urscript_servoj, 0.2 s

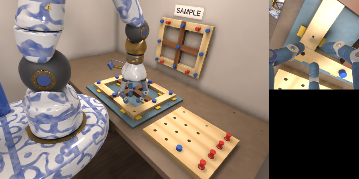R joints 22 5 19 143 -2 33 -2, 328 -18 925, 0 1 -100, 100 0 0, 36, tips 0 -26 147, 22 13 146, -22 13 146. Torso joints 538. Base. Camera -27 -411 1276, 59 63 -51, 75 -65 6
servoj([0.3914, 0.0952, 0.3245, 2.4874, -0.0358, 0.5696, -0.0341])
rq_move(191)
set_thumb([0.000, -0.026, 0.147])
set_index([0.022, 0.013, 0.146])
set_middle([-0.022, 0.013, 0.146])
set_torso([0.538])
set_base([0.000, 0.000, 0.0000])

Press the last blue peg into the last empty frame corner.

servoj([0.4966, 0.1175, 0.2459, 2.4567, -0.0505, 0.5770, -0.2052])
